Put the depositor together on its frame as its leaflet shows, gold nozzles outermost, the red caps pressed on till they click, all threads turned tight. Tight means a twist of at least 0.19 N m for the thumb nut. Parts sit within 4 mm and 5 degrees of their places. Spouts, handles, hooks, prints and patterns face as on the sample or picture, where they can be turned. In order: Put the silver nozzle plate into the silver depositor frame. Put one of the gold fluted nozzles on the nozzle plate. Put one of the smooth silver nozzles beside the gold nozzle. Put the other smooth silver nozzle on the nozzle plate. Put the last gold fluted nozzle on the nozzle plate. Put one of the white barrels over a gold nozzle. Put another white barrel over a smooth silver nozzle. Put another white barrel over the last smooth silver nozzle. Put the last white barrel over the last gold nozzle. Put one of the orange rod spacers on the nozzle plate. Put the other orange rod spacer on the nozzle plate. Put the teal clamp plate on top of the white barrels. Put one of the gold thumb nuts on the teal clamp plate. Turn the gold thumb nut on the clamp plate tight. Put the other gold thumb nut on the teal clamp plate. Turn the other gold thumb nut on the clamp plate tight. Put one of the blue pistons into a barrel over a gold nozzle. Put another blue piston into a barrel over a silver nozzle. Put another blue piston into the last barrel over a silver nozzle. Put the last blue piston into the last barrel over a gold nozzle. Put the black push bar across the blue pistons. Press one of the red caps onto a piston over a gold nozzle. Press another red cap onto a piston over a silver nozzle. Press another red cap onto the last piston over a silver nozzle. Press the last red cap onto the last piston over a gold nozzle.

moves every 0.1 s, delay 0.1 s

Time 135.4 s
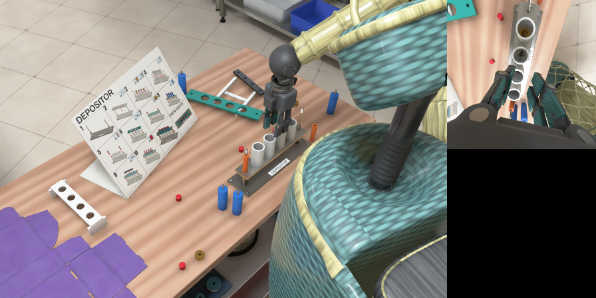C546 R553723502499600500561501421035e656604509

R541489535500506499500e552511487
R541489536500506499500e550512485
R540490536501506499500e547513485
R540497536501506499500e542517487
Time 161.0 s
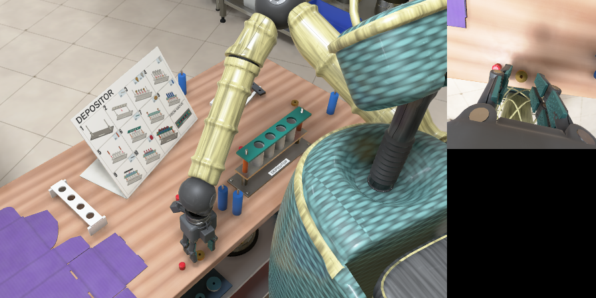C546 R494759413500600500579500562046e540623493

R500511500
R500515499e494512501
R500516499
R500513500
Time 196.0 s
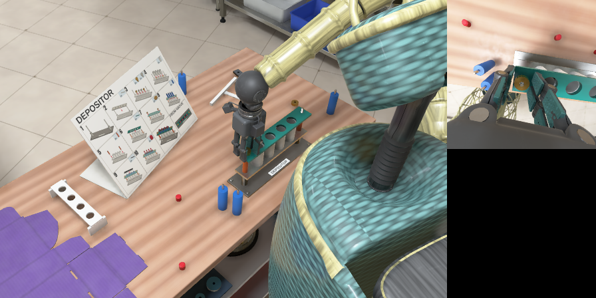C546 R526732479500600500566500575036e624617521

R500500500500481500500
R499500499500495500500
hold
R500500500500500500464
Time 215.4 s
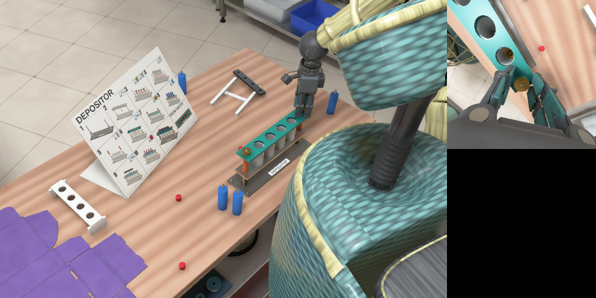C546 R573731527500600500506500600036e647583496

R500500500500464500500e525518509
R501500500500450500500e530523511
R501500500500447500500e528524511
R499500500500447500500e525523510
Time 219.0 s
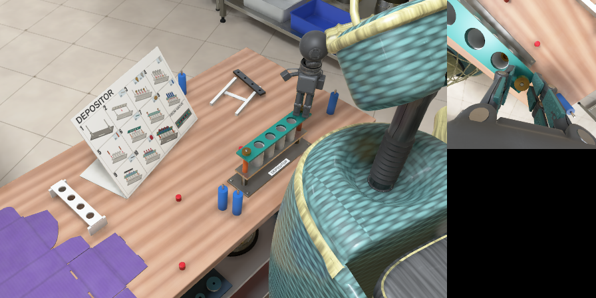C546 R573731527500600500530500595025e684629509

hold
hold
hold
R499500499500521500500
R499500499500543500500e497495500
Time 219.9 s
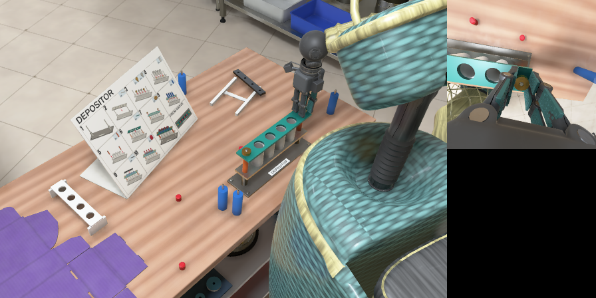C546 R573731527500600500589500546024e682625509

R499500499500551500500
R499500499500551501500e497493499
R499500499500551501500
R499500499500551500500e496493499
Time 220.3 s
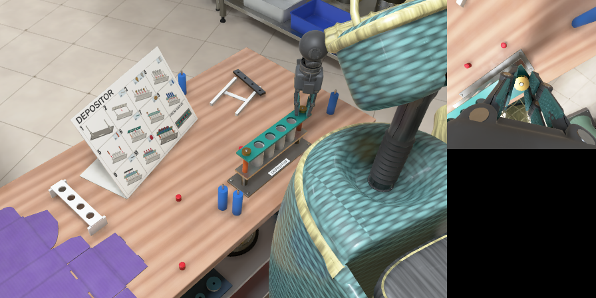C546 R573731527500600500596500471024e680622508

R499500499500551500500
R499500499500551501500e497492498
R499500499501552500500e496491498
R499500499501551500500
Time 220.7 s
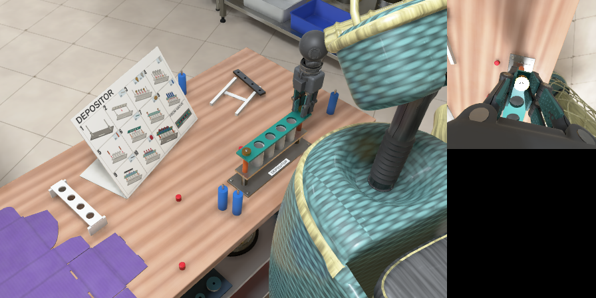C546 R573731527500600499549499413024e678618508

R499500499501551501500e496490497
R499500499501551501500
R499500499500551501500e494488497
R499500499500551500500e494490498
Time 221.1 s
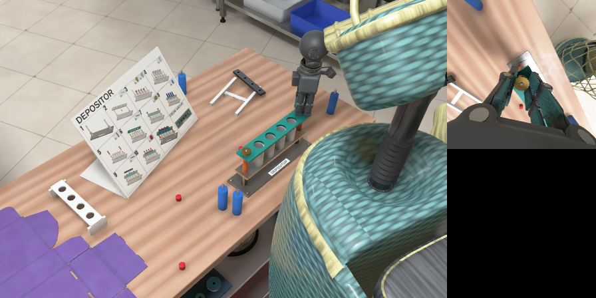C546 R573731527500600500474500403024e676613506

R499500499500551500500
R499500499500551500500e492487497
R499500499501552500500
R499500499500552500500e490485496
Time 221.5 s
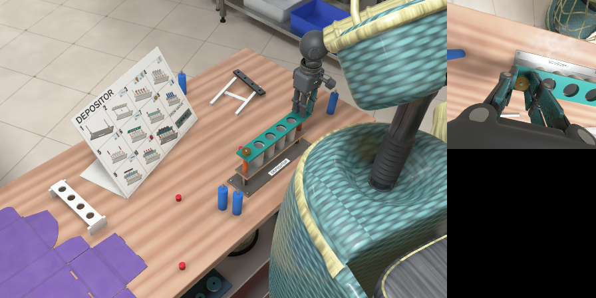C546 R573731527500600499414500449024e672607505

R499500499500553500500e489485496
R499500499500554500500
R499500499500554500500e484481494
R499500499500553500500e485482494
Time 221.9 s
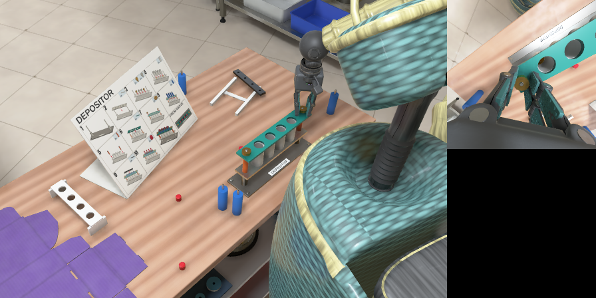C546 R573731527500600500403500526024e665600503

R499500499500553500500e483481493
R499500499500553500500
R499500499500554500500e477477491
R499500499500554500500e475477490
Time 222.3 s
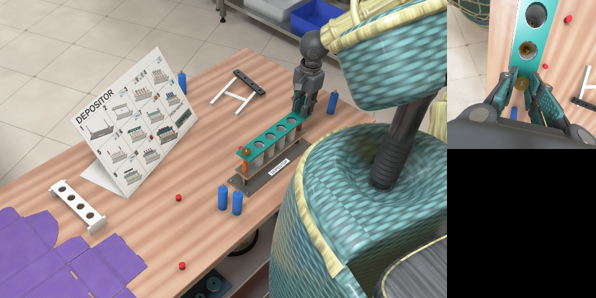C546 R573731527500600499451501587024e656591500

R499500499500550500500e474478490
R499500499501531500500
R499499499501511500500
hold
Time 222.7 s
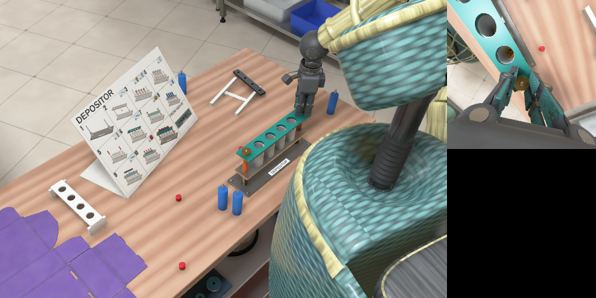C546 R573731527500600500508500600024e649585497

hold
hold
hold
R499499499500500500512
hold
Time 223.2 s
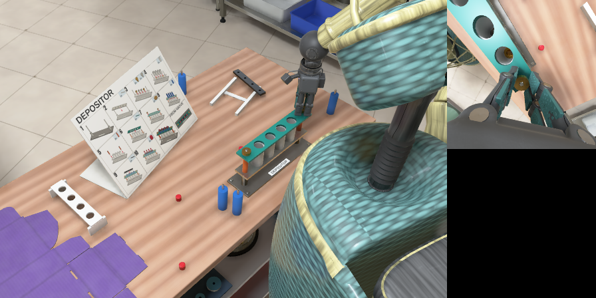C546 R573731527500600499508501600024e649585497

hold
hold
R500500500500487500500e510507504
R500500500500465500500e522517509
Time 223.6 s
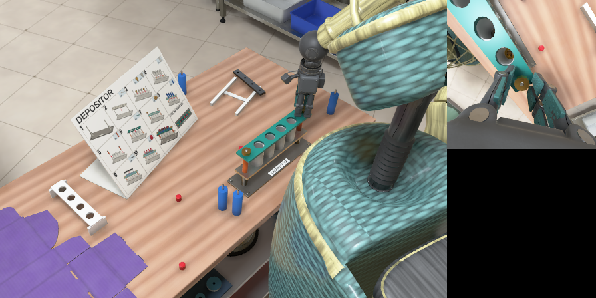C546 R573731527500600500501500600036e650586497

R500501500500450500500e528524511
R500501500500445500500e528525510
R500500500500445500500e525524509
R500500499500446500500e521521508
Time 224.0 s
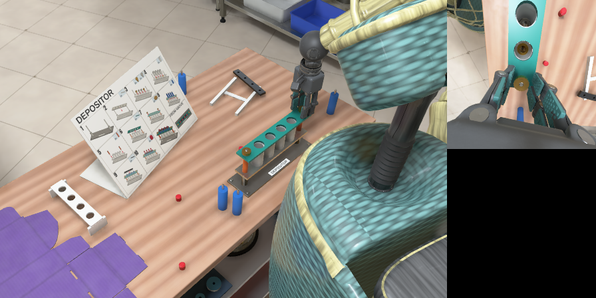C546 R573731527500600500430500571036e662596501

R500500499500447500500e519520507
R500500500500448500500e517520507
R499500500500447500500e515519506
R499500500500447500500e513517505
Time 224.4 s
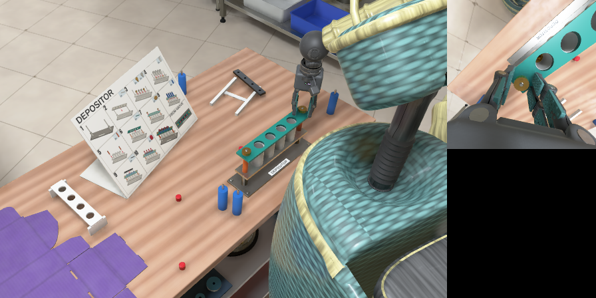C546 R573731527500600500400500499036e669604504

R500500499500447499500e512517505
R499499500500447500500
R500500500500448500500e510514503
R500500500500447500500
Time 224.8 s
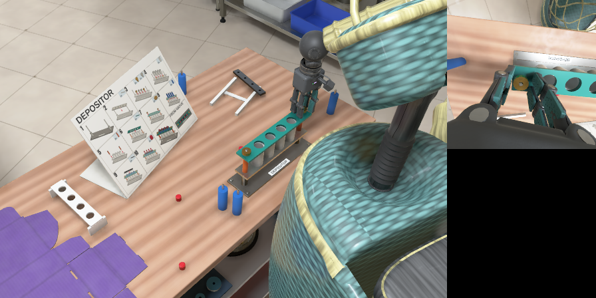C546 R573731527500600500430500428036e674611506

R499500499500447500500e509514503
R499500499500447500500
R500500500500448500500e507512503
R500500500501448500500e507512503
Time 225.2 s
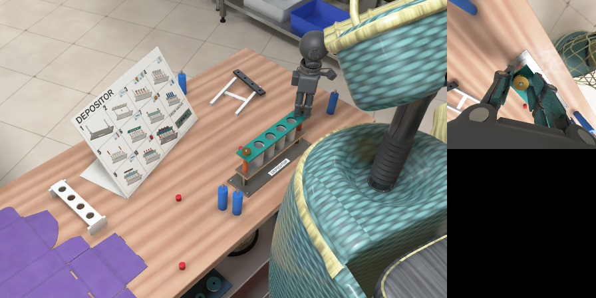C546 R573731527500600499503499400036e677616507

R500500499501447500500
R500500499500448500500e505509501
R499499500500449499500e505511502
R499500500500449499500
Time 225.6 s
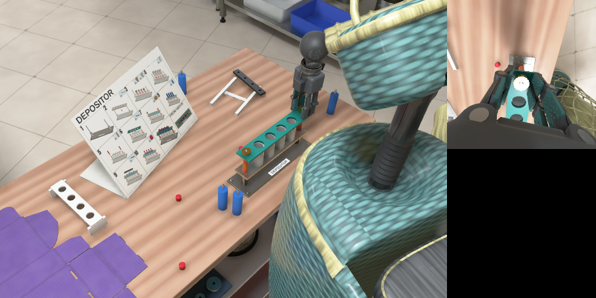C546 R573731527500600500573500431036e680621508

R500500500500450500500e504510502
R500499499500450500500
R500500499500450500500e505508501
R499500500500450500500
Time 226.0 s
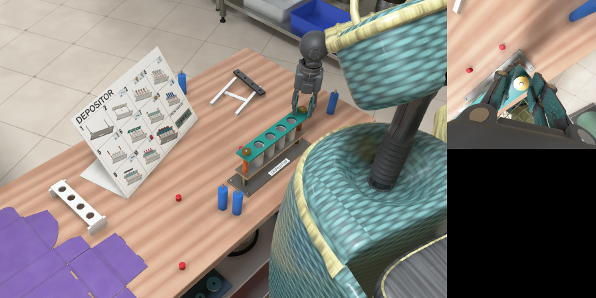C546 R573731527500600500600500500036e682624508

R499500500500449500500e505508501
R500500500500449500500
R500500499500450499500e503508502
R500500499500451499500
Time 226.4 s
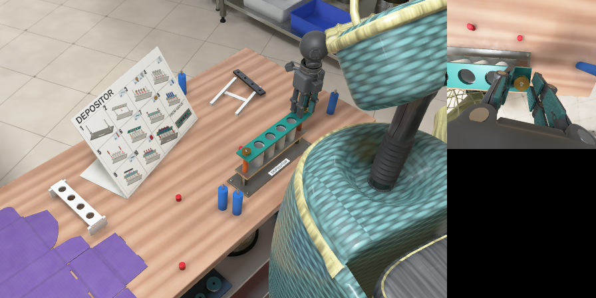C546 R573731527500600500572500569036e683627509

R499500500500467500500
R499499500500487500500
R500499499500498500500
R500499499500500500464
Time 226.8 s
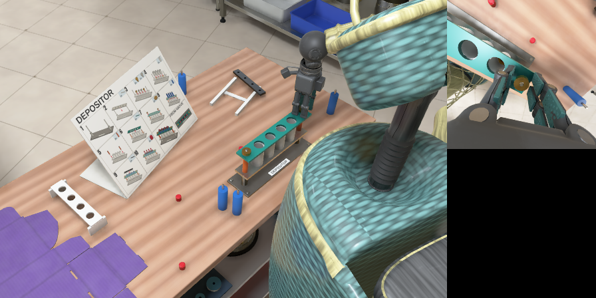C546 R573731527500600500549500587036e683628509

hold
R499500500
hold
R499500499500501500500
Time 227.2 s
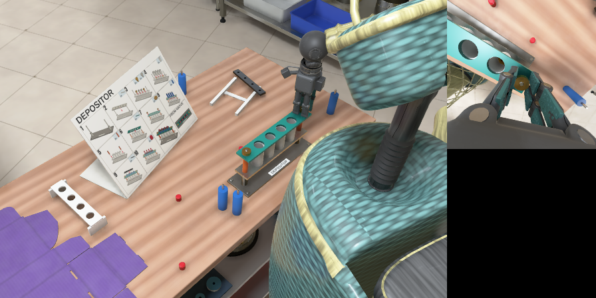C546 R573731527500600500549500587024e683628509

R499500499500517500500e500500500
R499500499500537500500
R499500499500548500500e499494499
R499500499500551501500
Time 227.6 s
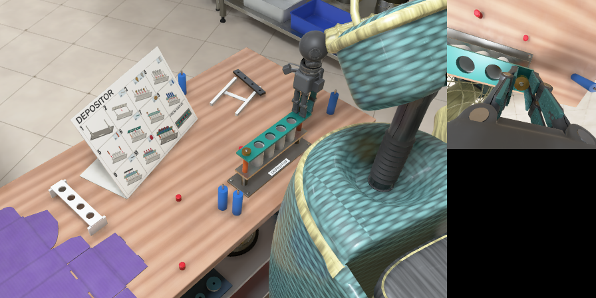C546 R573731527500600500582500557024e682627509

R499500499500551501500e498495499
R499500499500550500500
R499500499500551500500e497494499
R499500499500551501500
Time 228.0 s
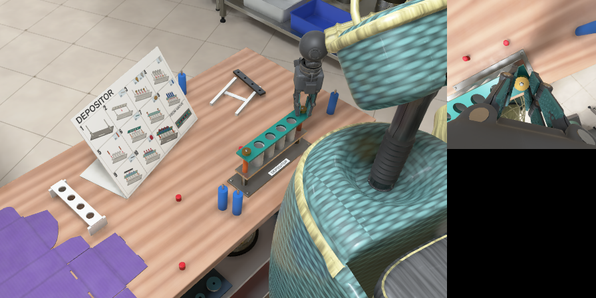C546 R573731527500600500599500484024e681624508

R499500499500550501500e497492498
R499500499500550500500e496493499
R499500499500550500500
R499500499501550500500
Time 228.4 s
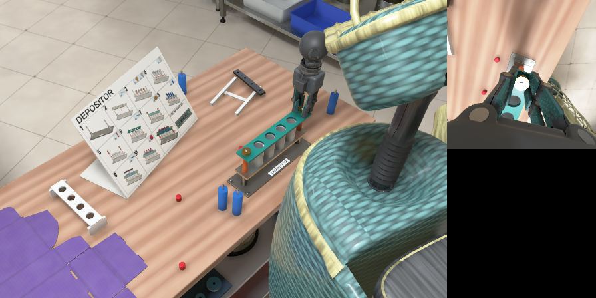C546 R573731527500600499561499421024e679620508

R499500499501551500500e485474495
R499500499500551500500
R499500499500552500500
R499500499501553500500e489484496
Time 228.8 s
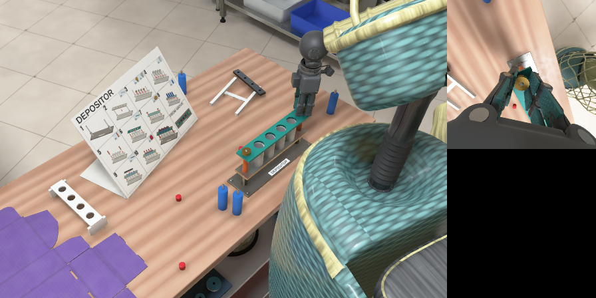C546 R573731527500600499488499401024e674610506

R499500499500553500500
R499500499500553500500e489484496
R499500499501552500500
R499500499500552500500e487483495
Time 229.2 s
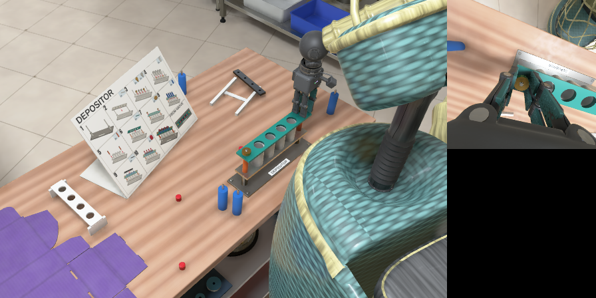C546 R573731527500600500421500439024e668603504

R499500499500553500500
R499500499500553500500e483481494
R499500499500554500500e482481493
R499500499500555500500e479479492
